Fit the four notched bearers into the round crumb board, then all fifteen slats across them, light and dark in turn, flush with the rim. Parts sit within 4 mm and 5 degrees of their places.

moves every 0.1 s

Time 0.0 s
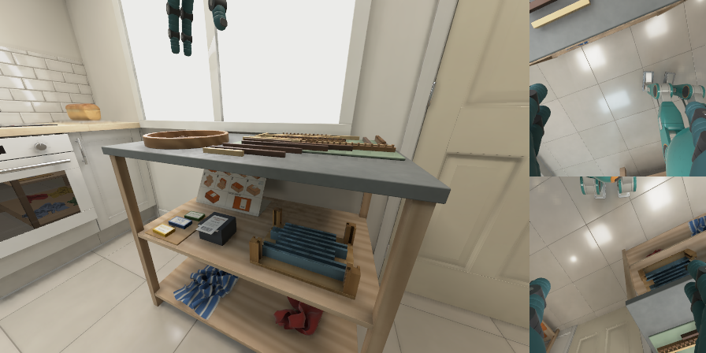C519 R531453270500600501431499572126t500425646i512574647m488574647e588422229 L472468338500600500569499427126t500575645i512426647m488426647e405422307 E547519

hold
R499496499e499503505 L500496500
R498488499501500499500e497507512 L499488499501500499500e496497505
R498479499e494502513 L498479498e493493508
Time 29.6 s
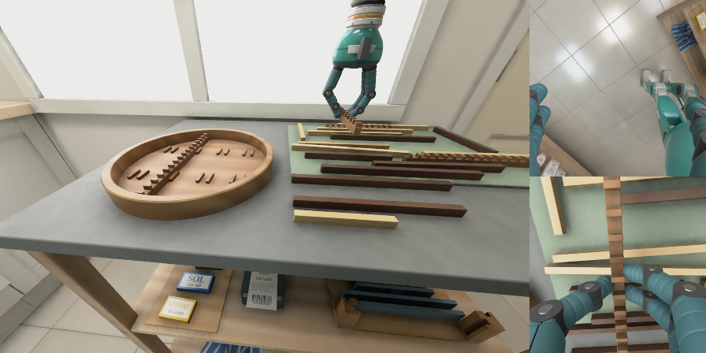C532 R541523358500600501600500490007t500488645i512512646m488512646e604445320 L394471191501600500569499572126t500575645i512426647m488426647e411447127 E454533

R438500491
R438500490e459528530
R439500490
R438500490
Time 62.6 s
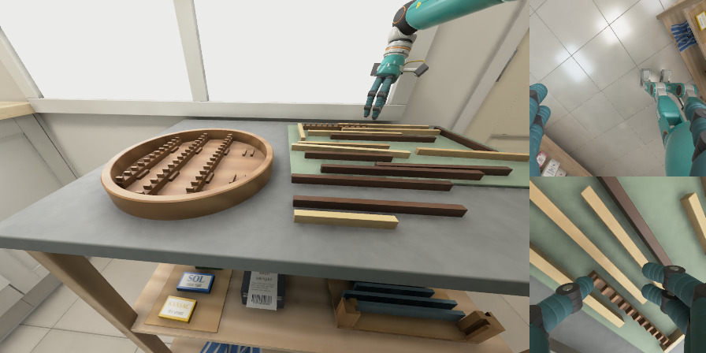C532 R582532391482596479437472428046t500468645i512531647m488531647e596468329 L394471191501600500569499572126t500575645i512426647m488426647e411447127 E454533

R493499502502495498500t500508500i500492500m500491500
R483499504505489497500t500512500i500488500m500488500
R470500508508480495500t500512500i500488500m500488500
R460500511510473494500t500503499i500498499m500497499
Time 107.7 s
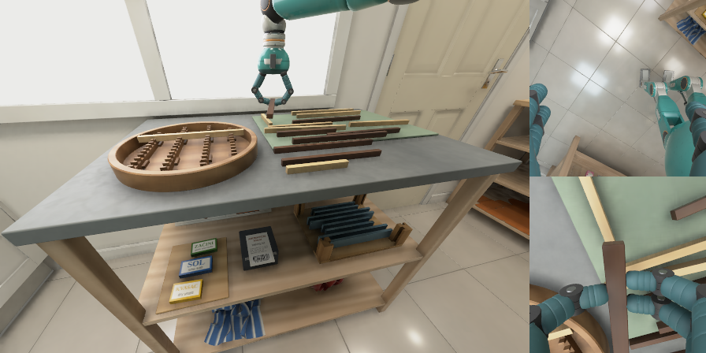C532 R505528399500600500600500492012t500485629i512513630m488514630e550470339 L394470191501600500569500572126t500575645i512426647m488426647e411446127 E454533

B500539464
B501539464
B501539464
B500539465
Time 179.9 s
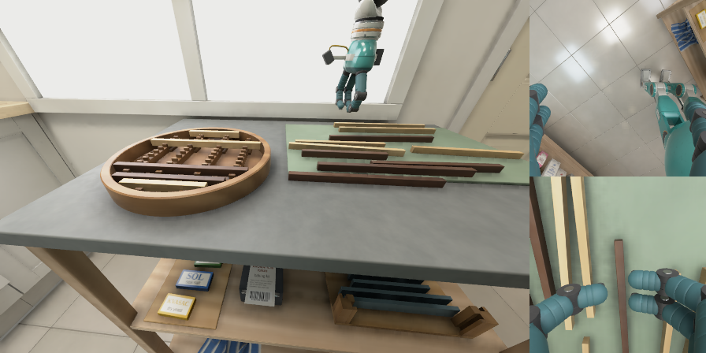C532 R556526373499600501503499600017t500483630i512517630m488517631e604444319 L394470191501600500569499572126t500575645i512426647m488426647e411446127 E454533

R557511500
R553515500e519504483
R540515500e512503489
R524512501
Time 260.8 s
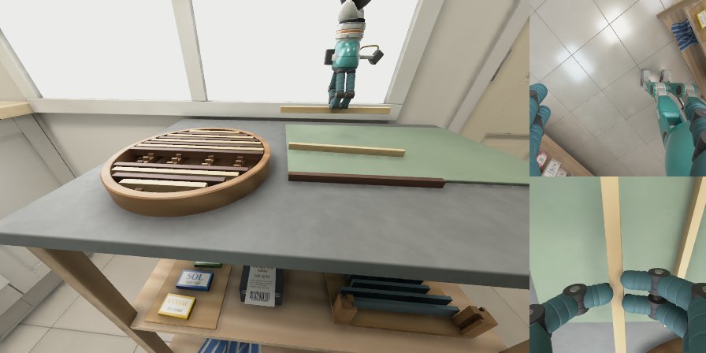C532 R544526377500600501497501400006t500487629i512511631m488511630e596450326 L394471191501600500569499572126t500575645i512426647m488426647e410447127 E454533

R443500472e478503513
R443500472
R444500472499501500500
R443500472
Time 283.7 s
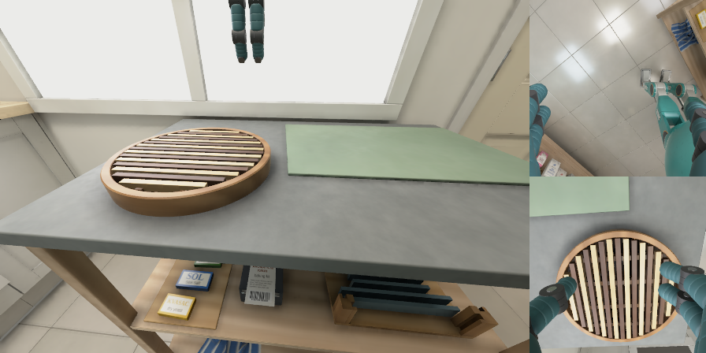C532 R495495337499600500492500400079t500451645i512548647m488547647e570445335 L394470191501600500569499572126t500575645i512426647m488426647e411447127 E454533

hold
hold
hold
hold
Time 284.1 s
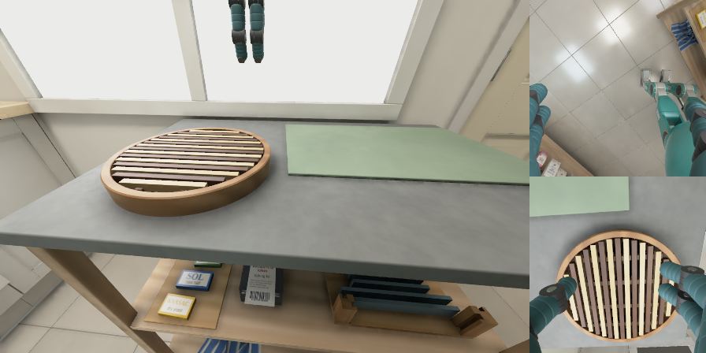C532 R495495337499600501492500400079t500451645i512548647m488547647e570445335 L394470191501600500569499572126t500575645i512426647m488426647e411447127 E454533

done
